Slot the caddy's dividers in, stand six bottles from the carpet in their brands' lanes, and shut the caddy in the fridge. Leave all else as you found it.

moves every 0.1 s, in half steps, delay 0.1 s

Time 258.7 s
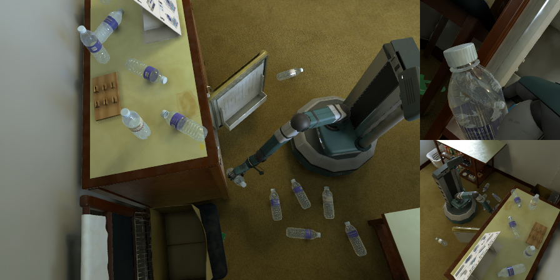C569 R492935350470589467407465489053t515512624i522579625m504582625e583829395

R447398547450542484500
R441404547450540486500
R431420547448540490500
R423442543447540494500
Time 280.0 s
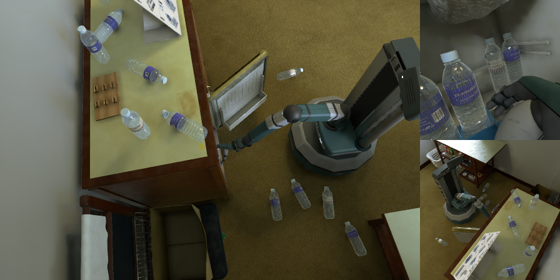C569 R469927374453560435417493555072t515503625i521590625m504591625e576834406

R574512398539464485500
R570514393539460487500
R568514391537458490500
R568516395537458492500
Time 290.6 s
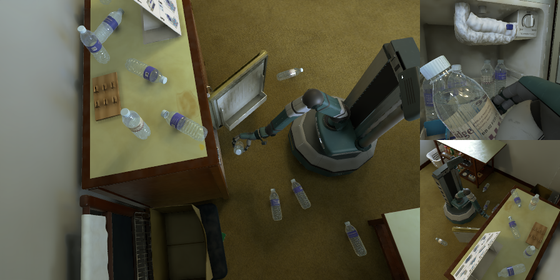C569 R496910393444561443419477554054t515510624i522579625m504580625e592813415

R386492544456522515500
R383500534457518513500
R386508520461512511500
R392512509467508510500
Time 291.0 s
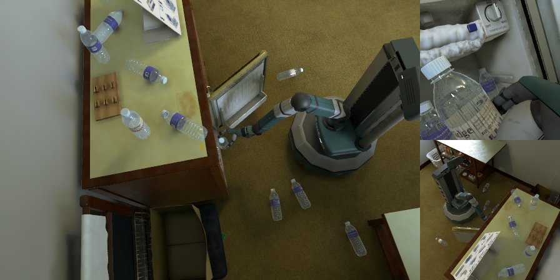C569 R471909400430535437431491572054t515510624i520579625m504580625e579828417

R407512497477504507500
R420510489486502504500
R436506484494500501500
R446504482498498500500
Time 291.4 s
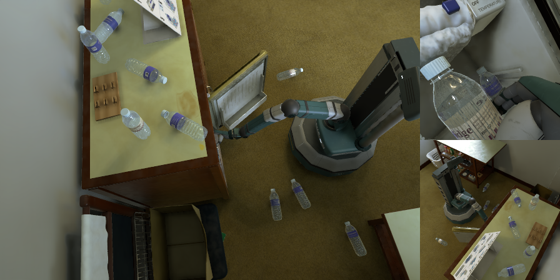C569 R451911398428522435433500574054t515510624i520579625m504580625e571842416

R451500482
R460500483
R470498487502498502500
R481498490
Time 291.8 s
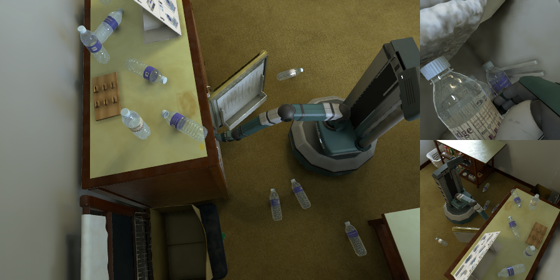C569 R442912394428522434432500573054t515510624i520579625m504580625e568850415

R489498495
R496498498500500500500
R500498500
hold
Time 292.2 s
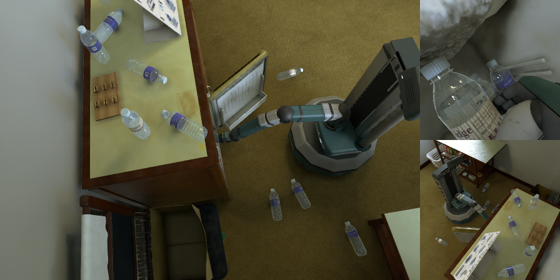C569 R440912394429522433432500573054t515510624i520579625m504580625e568851415

hold
R502500500502500500500
R502504500504500498500
R500512498503498496500
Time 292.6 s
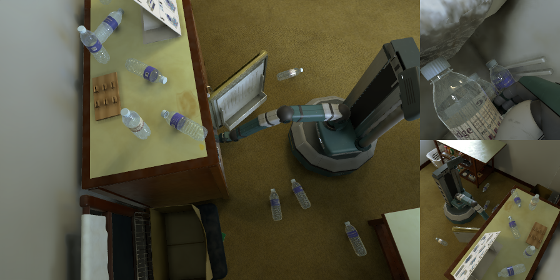C569 R440913394429523434432499573054t515510624i520579625m504580625e568851415

R500520496504498498500
R500528496
R500530498502500500500
R500530500
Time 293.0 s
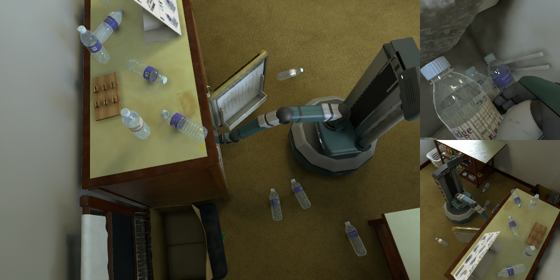C569 R440918393430526434431499572054t515510624i520579625m504580625e567855414

R500528500
R500526500
R500524500
R502520502
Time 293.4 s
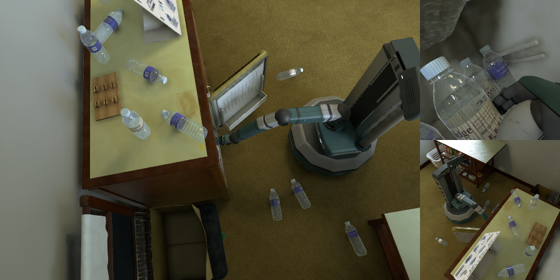C569 R440925393430526434431499572054t515510624i520579625m504580625e566861414

R500512502
R500504500
hold
hold
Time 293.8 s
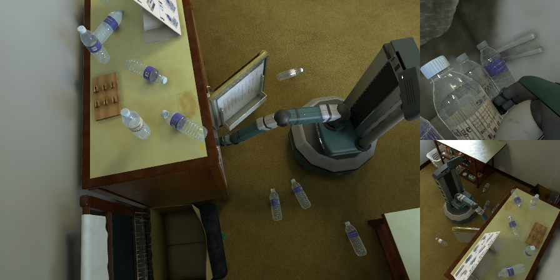C569 R440927393430526434431498572054t516510624i520579625m504580625e566862414

hold
R502500502t501517499i500488499m500494499
R503496506t499500500i499500500m500499500
R501496506t500498500i500502500m500502500
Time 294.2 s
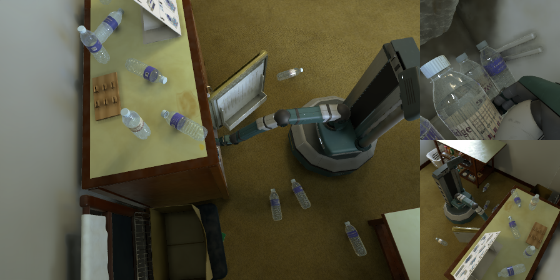C569 R440927393430526434431498572055t516509625i520580625m504580625e566861414

R498498504500500502500t500497500i500504500m500504500
R498498502t500493500i500510500m500511500
R498498502i501510500
R498498502i501506500m500506500
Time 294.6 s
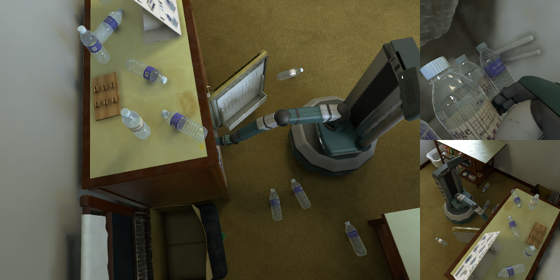C569 R440927394429526434431498573070t516503625i520587626m504587626e566862415

R498500502t499501500
R498500502
Rt499503500
hold
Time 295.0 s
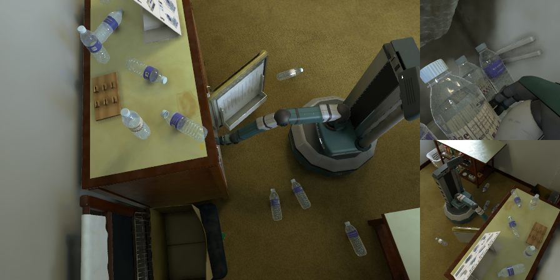C569 R439927394429526434432498573075t515501625i521591625m504591626e565862415

Rt500503500
R502500502500500500500
R509498509
R516494516500502500500t499503500
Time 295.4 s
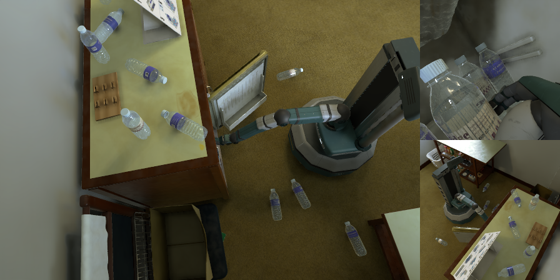C569 R440927395429526434432498573074t516502624i521591625m504591626e566861415

R527490527500504500500
R540488535500504500500t499503500
R551488536506504499500t500501500
R556488528516500496500t500499500
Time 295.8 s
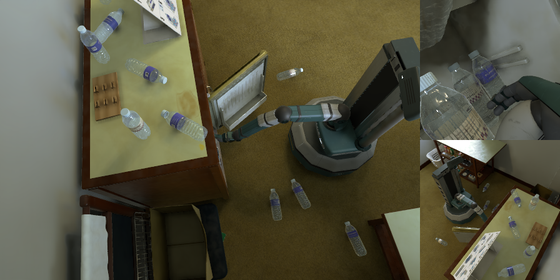C569 R447925402427526437434497575071t515505624i521591625m504591626e568851418

R553490508529494490500
R550496484541488485500
R550504460550480482500
R552510445556474481500
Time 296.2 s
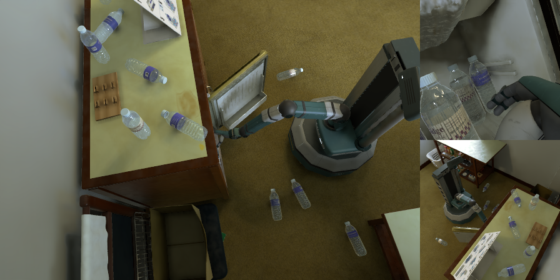C569 R459924402433546441429485569072t515504624i521591625m504591626e573839417

R555512437558468481500
R557514435556466481500
R559516435554464483500
R559516437554460483500
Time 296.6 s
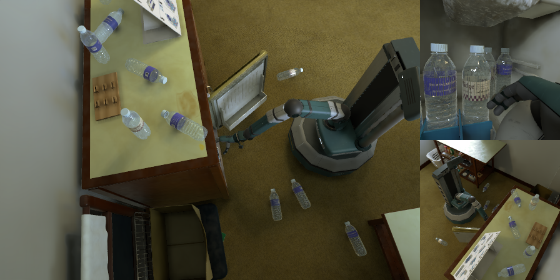C569 R472928390454576455413471540072t515504624i521591625m504591626e578830412

R559516435553458486500
R561520434551456486500
R561522434549454486500
R561522434547452488500
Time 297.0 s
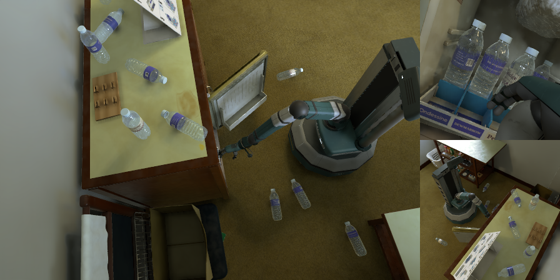C569 R485933378474594478404473499072t515504624i521591625m504591626e583825406

R561524436545452489500
R559524437543450489500
R559524437541448491500
R561526438539446491500
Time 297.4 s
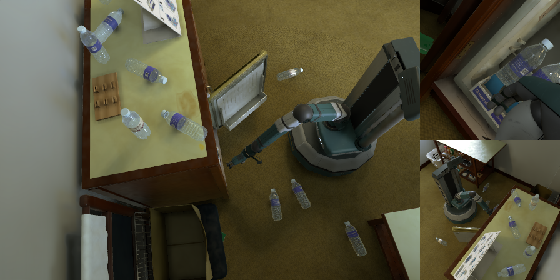C569 R499939366485599503411487457072t515504624i521591625m504591626e586824398

R561526440539446491500
R561526440537444492500
R561526440535444492500
R562526442534444494500
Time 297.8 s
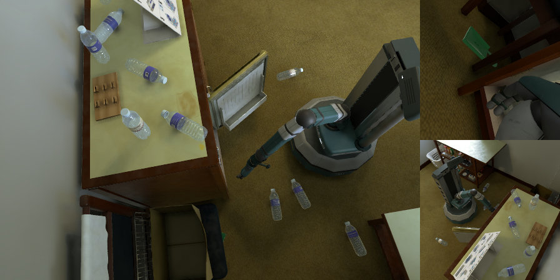C569 R512944354484595526437510423072t515504624i521591625m504591626e589825390

R564526444532442494500
R564526444532440494500
R562526444529440492500
R562526446527440493500
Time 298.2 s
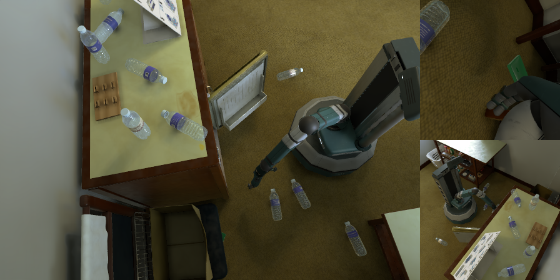C569 R525950343473588538476532408072t515504624i521591625m504591626e592827382

R562528448527438493500
R563526450526438495500
R563526450523438493500
R561524450523438493500
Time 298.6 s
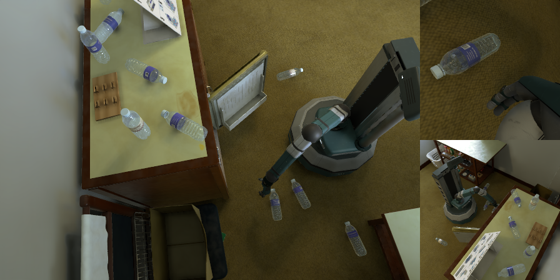C569 R538956333458582539520551416072t515504624i521591625m504591626e595832373

R561526452521438493500
R561524452521438491500
R561524454521436491500
R559524455519436492500
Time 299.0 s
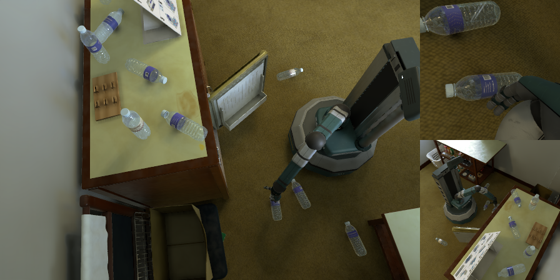C569 R550961322446579529558560445072t515504624i521591625m504591626e600837364

R559526455517438490500
R557524455517438490500
R554522459515442488500
R546520464513450490500
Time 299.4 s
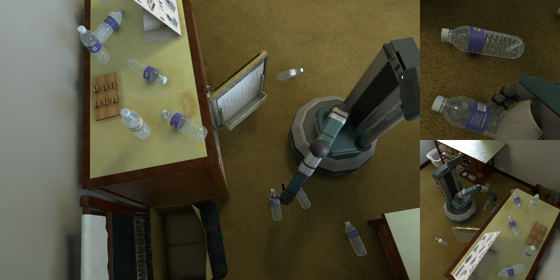C569 R563966312442580512579560486072t515504624i521591625m504591626e605844356

R533514474509462491500
R520508483505476495500
R509504493502488498500
R502502498
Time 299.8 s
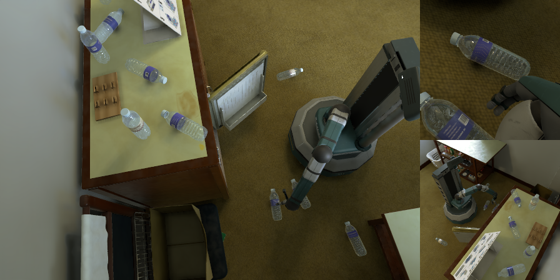C569 R570969307444583503583555510072t515504624i521591625m504591626e608848353

R500500500
hold
R500500500t500498500i500501500m500501500
R496508500
